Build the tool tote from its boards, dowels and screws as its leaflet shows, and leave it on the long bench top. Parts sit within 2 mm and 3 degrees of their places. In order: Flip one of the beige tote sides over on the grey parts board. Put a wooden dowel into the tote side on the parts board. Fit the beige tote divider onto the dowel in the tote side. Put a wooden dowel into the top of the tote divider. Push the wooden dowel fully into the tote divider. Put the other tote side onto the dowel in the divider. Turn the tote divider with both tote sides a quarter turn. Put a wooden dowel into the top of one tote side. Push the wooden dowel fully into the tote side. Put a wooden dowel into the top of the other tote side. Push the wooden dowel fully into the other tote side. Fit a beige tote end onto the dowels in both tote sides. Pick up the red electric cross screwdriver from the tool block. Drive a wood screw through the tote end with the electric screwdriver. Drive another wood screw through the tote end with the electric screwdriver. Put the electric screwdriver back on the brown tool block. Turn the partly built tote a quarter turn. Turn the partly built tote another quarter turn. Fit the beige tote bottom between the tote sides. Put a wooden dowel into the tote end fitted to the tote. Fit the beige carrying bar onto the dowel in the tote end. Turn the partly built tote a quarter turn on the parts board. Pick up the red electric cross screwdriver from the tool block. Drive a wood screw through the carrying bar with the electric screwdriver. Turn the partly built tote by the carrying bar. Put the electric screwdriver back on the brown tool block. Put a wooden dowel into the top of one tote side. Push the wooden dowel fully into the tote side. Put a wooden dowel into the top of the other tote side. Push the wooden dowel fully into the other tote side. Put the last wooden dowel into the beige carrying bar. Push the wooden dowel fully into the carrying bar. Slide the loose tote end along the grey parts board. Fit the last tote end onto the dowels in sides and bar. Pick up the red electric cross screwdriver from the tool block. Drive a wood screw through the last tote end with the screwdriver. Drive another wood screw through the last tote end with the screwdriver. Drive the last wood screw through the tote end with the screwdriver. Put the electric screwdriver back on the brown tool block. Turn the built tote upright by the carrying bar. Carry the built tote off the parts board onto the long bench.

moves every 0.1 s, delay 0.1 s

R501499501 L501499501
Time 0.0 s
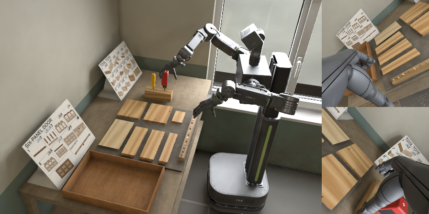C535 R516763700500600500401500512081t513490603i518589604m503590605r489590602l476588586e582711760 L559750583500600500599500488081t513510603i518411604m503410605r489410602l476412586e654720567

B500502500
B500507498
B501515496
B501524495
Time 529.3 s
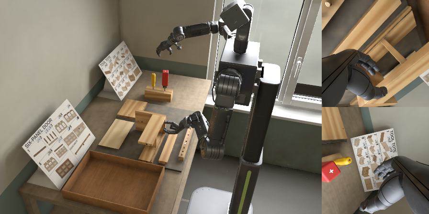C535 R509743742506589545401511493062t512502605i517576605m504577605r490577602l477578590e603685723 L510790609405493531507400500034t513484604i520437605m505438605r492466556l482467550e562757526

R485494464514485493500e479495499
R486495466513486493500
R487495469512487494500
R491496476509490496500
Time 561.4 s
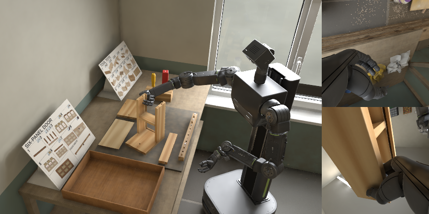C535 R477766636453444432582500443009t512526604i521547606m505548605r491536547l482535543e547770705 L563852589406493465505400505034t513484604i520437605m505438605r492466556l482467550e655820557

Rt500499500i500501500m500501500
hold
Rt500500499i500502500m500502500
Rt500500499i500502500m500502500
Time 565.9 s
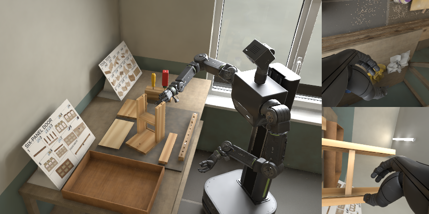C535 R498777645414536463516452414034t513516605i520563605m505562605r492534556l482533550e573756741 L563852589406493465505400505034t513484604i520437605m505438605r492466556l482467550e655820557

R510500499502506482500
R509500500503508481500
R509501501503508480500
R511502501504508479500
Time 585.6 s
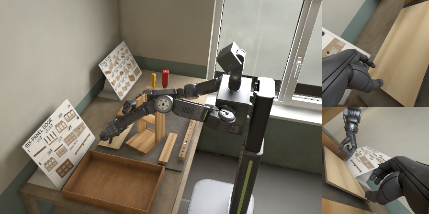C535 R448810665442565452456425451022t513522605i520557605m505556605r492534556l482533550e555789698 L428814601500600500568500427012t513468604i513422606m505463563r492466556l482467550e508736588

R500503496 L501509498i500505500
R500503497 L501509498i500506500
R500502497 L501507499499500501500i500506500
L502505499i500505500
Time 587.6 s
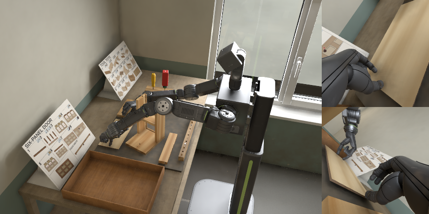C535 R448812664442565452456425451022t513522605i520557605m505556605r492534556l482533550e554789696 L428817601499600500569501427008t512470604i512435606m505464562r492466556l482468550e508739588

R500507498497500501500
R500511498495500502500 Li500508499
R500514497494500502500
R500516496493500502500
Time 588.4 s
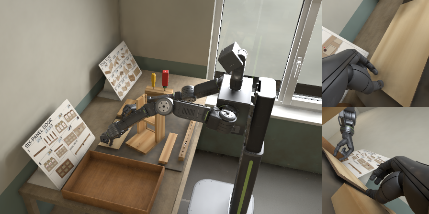C535 R447816662439557445460418459019t513525604i520557605m505556605r492534556l482533550e549786687 L429817601499600500569501427005t512470604i512442606m505464562r492466556l482468550e508740587

Rt499494500 Li500506500
Li501507500
R499502501t498494500 Li501507500
Rt498493501 Li501508500
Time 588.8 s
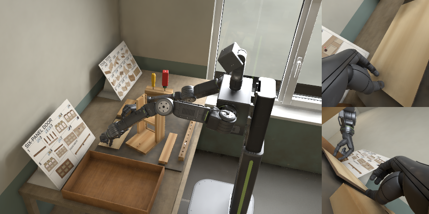C535 R446816662439557445460418459020t514524604i520557605m505556605r492534556l482533550e549786686 L428817601499600500569501428004t513472605i513446606m505464562r492466556l482468550e508740587

Lt502477491i504524490m500500499r500500498l500499499
R503500499t497492501 L502503499t506459476i509540473m500500497l501500498
R503499499 Lt508458469i510537466r500500497l501500498
R503498500 Lt507465476i507531475m500500497l501500498
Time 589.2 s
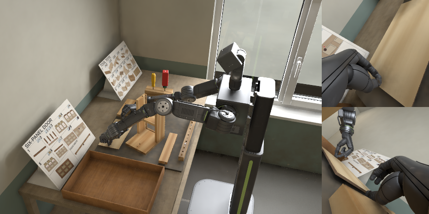C535 R445816662439557446460418459022t512522605i520557605m505556605r492534556l482533550e549787687 L428818601499600500569501427000t509461601i515460603m505464560r492466554l482467549e508739587

Lt504512506i497484508m500500502r500500502l500500501
Lt505504504i497487511m500501501r500500501l500500501
R502498500500500500500t500497500 Lt507489493i501504498m500501499r500499499l500499499
Rt501499500 Lt508479485i504516487r500500497l500500498
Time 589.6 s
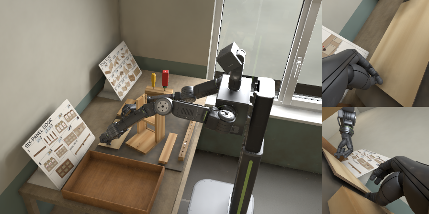C535 R445815662439557445460418459025t511519605i520557605m505556605r492534556l482533550e550787687 L428818601499600500569501427000t509453598i517470598m505463561r492466554l482467549e508739588

R502499499 Lt507482487i503513488m500500497l500500498
Rt501501500 Lt507485490i502509492r500500498l500500498
Lt507487491i501505496m500500498r500500498
Rt501502500 Lt506488491i502503498m500500498
R503498499501500499500t500503500 Lt503496497i500496503m500501499
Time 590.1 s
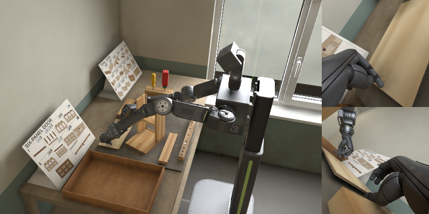C535 R445816662439558446459418459025t512519605i520557605m505556605r492534556l482533550e550787687 L428818601499600500569501427000t510448595i518478592m505460559r492466551l482467546e508739588

R503498499502500498500 L502498500t499513505i497479511m500501500r500500503l500500501
R502498498504500496500 L502496500t501529509i496466513m500503503l500500503
R502498497506500494500 L502495500t501530509i497467511m500502502
R501499496507500492500 L502494500t502524506i498477506m500502502r500500502
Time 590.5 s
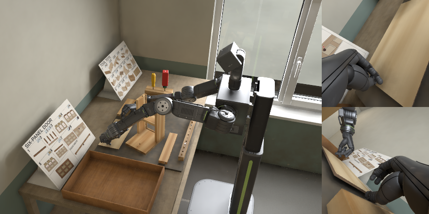C535 R445815662440560447458420458023t512521605i520557605m505556605r492534556l482533550e550788689 L428817601499600500569501427000t508457598i516464600m505461559r492467552l482467547e508739588

R501499496508500492500 L501494499t502511502m500501502l500500501
R500498494507500493500 L501494498t502504501m500501501r500500502l500500501
R500498493506500494500 L502495496t502501500l500500502
R499498490 L502496493t501500500i499500499
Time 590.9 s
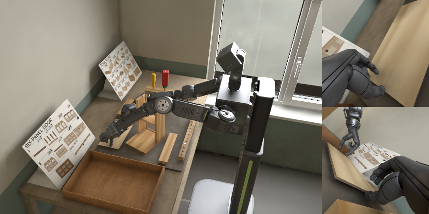C535 R445816661446569452451428451022t512522605i520557605m505556605r492534556l482533550e551787692 L428816601499600500569501427015t511480604i514441606m505463562r492467554l482467549e508738588

R499499488502500498500 L503497489i499501499
R498498486 L503498486
R498498486 L503498484
R498498486t501501500 L503498483500500499500i499500500
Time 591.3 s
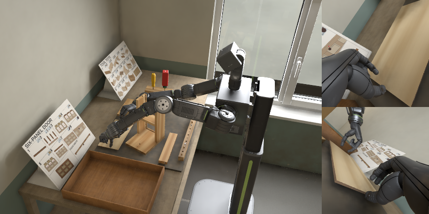C535 R444816657449573455448432449023t512522605i520557605m505556605r492534556l482533550e550786691 L428815598499600500569501428015t512480604i513442605m505463562r492467555l482467550e508736587

R498499486 L503498483t500499500
R498499487 L502498483t501499500
R498499488 L502498484
R499499490t501501499 L502498488
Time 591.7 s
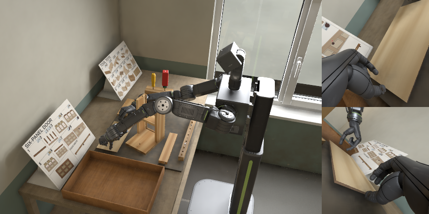C535 R443816653449573455448432449022t512522605i520557605m505556605r492534556l482533550e548785688 L428814592500600500569500428014t512480604i513442605m505463562r492467555l482467550e507736584

R500499493 L502499491
R501499496 L502499495e499506500
hold
R503497501
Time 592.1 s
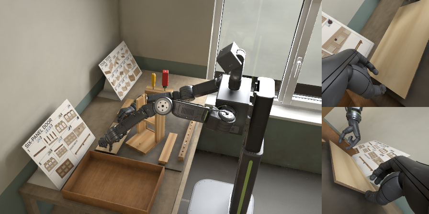C535 R442816650449573455448432449022t513523604i520557605m505556605r492534556l482533550e547785685 L428814589500600500569500428014t513479604i512442605m505463562r492467555l482467550e507735583

R504495504t500499500
R505492508500500501500t500499501
R507489511499500502500
R509488511498500505500
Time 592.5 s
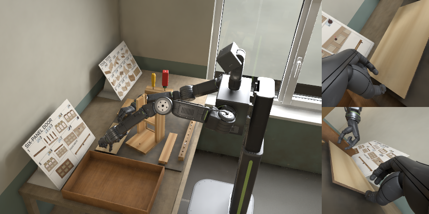C535 R442815651449573455448432449022t513522604i520557605m505556605r492534556l482533550e548785687 L428814588500600500569500428014t513479604i512442605m505463562r492467555l482467550e507736584

R511488510497500508500
R510490508497500508500
R508493506498500507500
hold
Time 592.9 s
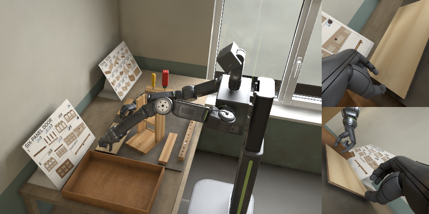C535 R444811654444569453452428450022t513522605i520557605m505556605r492534556l482533550e552788692 L429814588500600500569500428014t513479604i512442605m505463562r492467555l482467550e507736584

R503497501499500502500
hold
hold
hold
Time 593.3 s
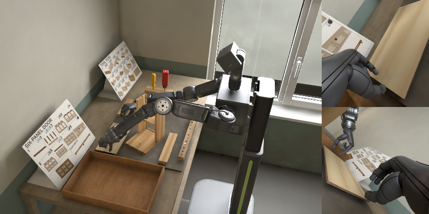C535 R446810655441565452456425451022t513522605i520557605m505556605r492534556l482533550e553790692 L429814588500600500569500428014t513479604i512442605m505463562r492467555l482467550e507736584

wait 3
R502499499
hold
hold
R502499500
hold
hold
R502500500 L502500500
R501501499 L502502499
R500503498500499500500 L502505499
R499504496 L502507498
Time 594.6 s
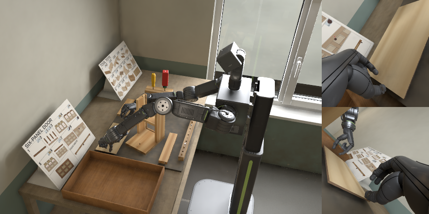C535 R446810655441565452456425451022t513522605i520557605m505556605r492534556l482533550e554790692 L429815588500600500569500428014t513479604i512442605m505463562r492467555l482467550e507736584

R499504496 L502507499e498513500
R500503497e495496496 L502507499501501499500e499514501
L502505500
R501499500 L502504500500500500500
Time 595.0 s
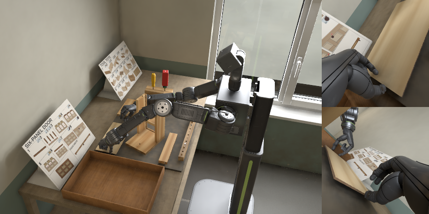C535 R445812654442565451456425451022t513522605i520557605m505556605r492534556l482533550e552790690 L429817588500600500569500427014t513479604i512442605m505463562r492467555l482467550e507739584

hold
L501503500
L501501500
hold
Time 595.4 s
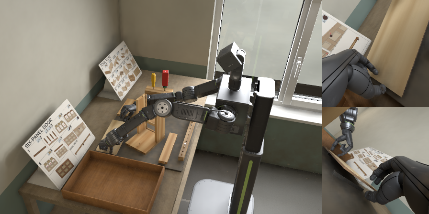C535 R445812654442565452456425451022t513522605i520557605m505556605r492534556l482533550e552789690 L429819588500600500569500427014t513479604i512442605m505463562r492467555l482467550e507740584

hold
R501500499
R501501497
R500502493499500500500
R499503489
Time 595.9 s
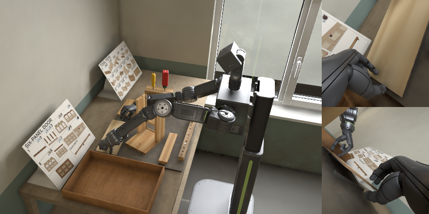C535 R445813653442565452456425451022t513522605i520557605m505556605r492534556l482533550e552789690 L429819588500600500569500427014t513479604i512442605m505463562r492467555l482467550e507740584

R498503486
R497502485 Li500501500
R497501485
R497501487
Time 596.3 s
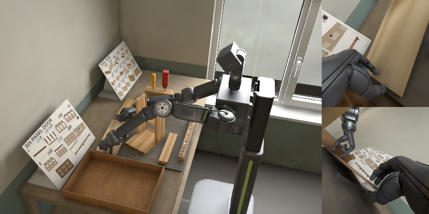C535 R443814649442565451456424452022t513522605i520557605m505556605r492534556l482533550e550789686 L429819588500600500569500427014t513479604i513442605m505463562r492467555l482467550e507740584

R499500489
R500500492
hold
hold
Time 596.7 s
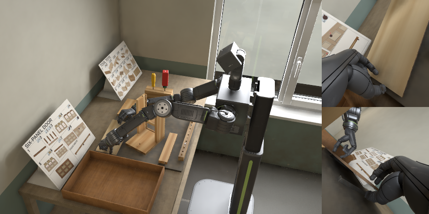C535 R442814645442565451456424452022t513522605i520557605m505556605r492534556l482533550e549788683 L429819588500600500569500427014t513479604i513442605m505463562r492467555l482467550e507740584

hold
Rt500504500i500498500m500498500
Rt500506500i500495500m500495500
Rt500506500 Li501500501
Rt500506500i500495500m500495500
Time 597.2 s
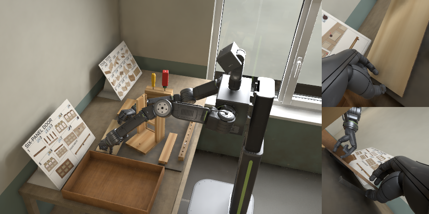C535 R442814645442565451456424452015t513526605i520554605m505553605r492534556l482533550e549788682 L429819588500600500569500427014t513479604i513442605m505463562r492467555l482467550e507740584

Rt500506500i500495500m500495500
Rt500500499i500495500m500500499
Rt500506498i500499499m500498499r500500499 Li500500499
Rt501511496i499497498m500496498r500500498l500500498
R501499500t501512496i499496498m500495498r500500497
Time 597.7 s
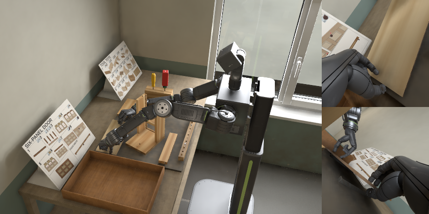C535 R442814645442565451456424452011t513528605i520551606m505551605r492534556l482533550e549788682 L429819588500600500569500427014t513479604i513442606m505463562r492467555l482467550e507740584

Rt501510497 Li499500500
Ri499495499m499494498r500500498l501500498
Rt500508498m499493498r500500498
R502499500500500499500r500500498l501500498
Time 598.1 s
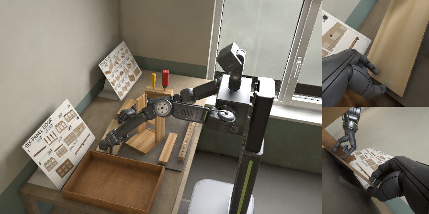C535 R442814645441564451457424452008t513531604i520550605m506552605r492534553l482533548e548788682 L429819588500600500569500427014t513479604i513442605m505463562r492467555l482467550e507740584

hold
Rt502509497r500500498l500500498
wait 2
Rt501508498r500501498l500501498 L502497500
L502494500
L502489500
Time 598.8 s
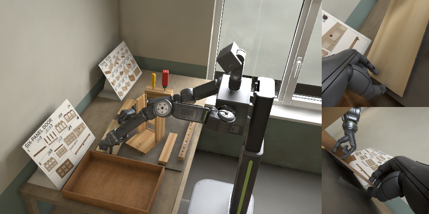C535 R442814645442564450457424452007t513531604i519550605m505551605r492534549l482534544e548788682 L429819588500600500569500427014t513479604i512442605m505463562r492467555l482467550e507740584

R501499500 L502484498e499491497
R501496500m500494497r500501499l500501499 L504480494
R501491500 L506477487
R502483500502500499500 L509476479
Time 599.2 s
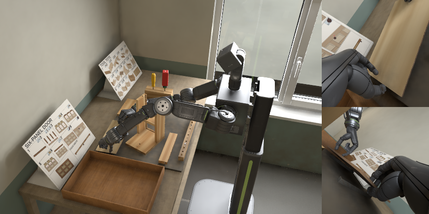C535 R442814645442564450456424452007t513531604i519550605m505551605r492535548l482534543e548788682 L429814587500600500569500427014t513479604i512442605m505463562r492467555l482467550e507736584

R502476500503500499500 L512476470
R502467499504500499500 L515478461e501488495
R502460499505500499500 L518481455
R502455499505500499500i499494498r499501500e496476526 L517485456
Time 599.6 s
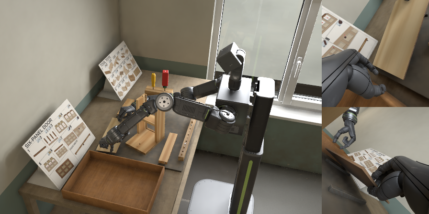C535 R442807645442566452456425450004t513533604i519550605m505549604r492535547l482535542e549787687 L432806578500600500569500427014t513479604i512442605m505463562r492467555l482467550e508729582

R502452500505500499500 L515488462
R502451500505501499500i500497499 L512491472
R501450500505501499500 L509493481
R501450500506501499500 L505495490
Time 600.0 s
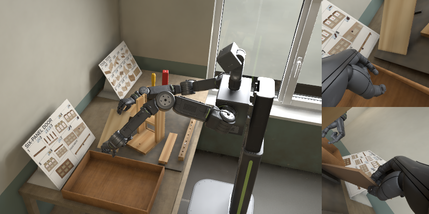C535 R442792645443570456455429446002t513533604i519546604m505548604r491536547l482535542e548778696 L437802564500600501569500427014t513479604i512442605m505463562r492467555l482467550e508725579

R501450500506500498500m500496499
R502450499507500498500 L502499499
R502450499508501498500e492453507
R502450499509501498500t500506498e492451503
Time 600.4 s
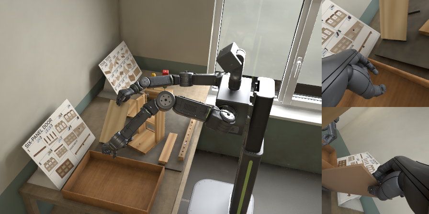C535 R442775645444574462453434441001t513533603i519546604m505548604r491536547l482535542e545765702 L438801561500600500569500427014t513479604i512442605m505463562r492467555l482467550e508725578

R502449499510501497500e494450499
R503449499510501497500i500498499
R504449498510501498500
R505450498509501498500m499496498
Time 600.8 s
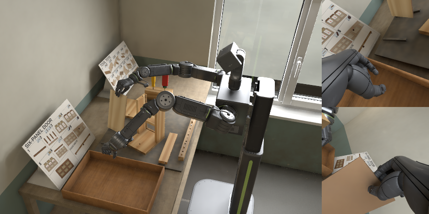C535 R442759644446579471450443435001t513533603i520547604m505548605r491536547l482535542e543748703 L438801561500600500569500427014t513479604i512442605m505463562r492467555l482467550e508725578

R505451498509501498500i499497499
R505451498508501498500
R506450497507500499500e497465482
R508451497507500499500
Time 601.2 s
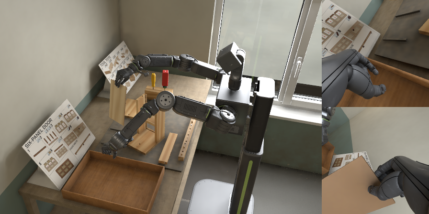C535 R443742644448583481448452430001t513533603i519547604m505547604r491536547l482535542e542735699 L438801561500600500569500427014t513479604i512442605m505463562r492467555l482467550e508725578

R510451497507501499500
R513453497507501499500
R515453496507501499500
R518454496506501498500
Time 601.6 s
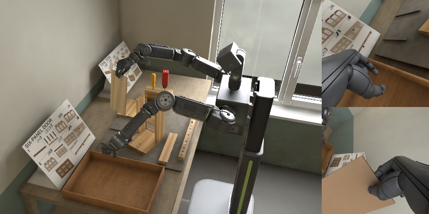C535 R445726643450586488447458426001t513533603i519547604m505547604r491536547l482535542e543723694 L438801561500600500569500427014t513479604i512442605m505463562r492467555l482467550e508725578

R519455495506501498500
R520456495506501499500
R520458495506500499500
R518463495506500499500
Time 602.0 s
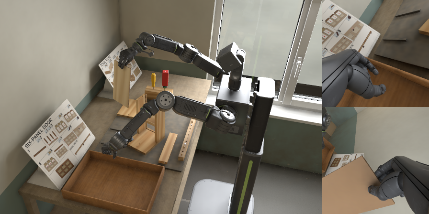C535 R451711642451587495445465424001t513533603i519547604m505547604r491536547l482535542e545713688 L438801561500600500569500427014t513479604i512442605m505463562r492467555l482467550e508725578

R516470496505500499500
R512478497
R509484499502501500500
hold
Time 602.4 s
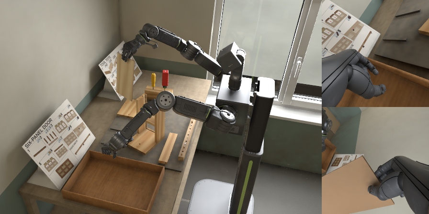C535 R456700640452588500445470422001t513533603i519547604m505547604r491536547l482535542e547706682 L438801561500600500569500427014t513479604i512442605m505463562r492467555l482467550e508725578

R504496501501500500500
hold
hold
R502499501
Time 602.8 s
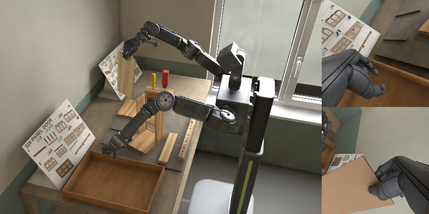C535 R457697640453588502444472422001t513533603i519547604m505547604r491536547l482535542e547705681 L438801561500600500569500427014t513479604i512442605m505463562r492467555l482467550e508725578

hold
hold
hold
hold
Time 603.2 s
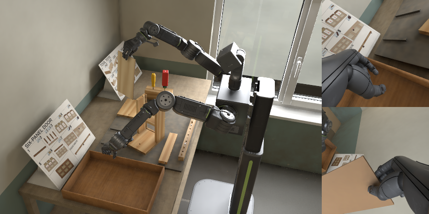C535 R457697640453588502445472422001t513533603i519547604m505547604r491536547l482535542e547705680 L438801561500600500569500427014t513479604i512442605m505463562r492467555l482467550e508725578

Re501498498
R503500502 L501499501
hold
hold
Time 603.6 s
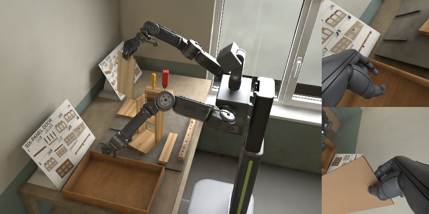C535 R457698640453588502445472422001t513533603i519547604m505547604r491536547l482535542e548704681 L438801561500600500569500427014t513479604i512442605m505463562r492467555l482467550e508725578

hold
L502499501
hold
Rt502518493i498491496m500491495r500500501l500499501
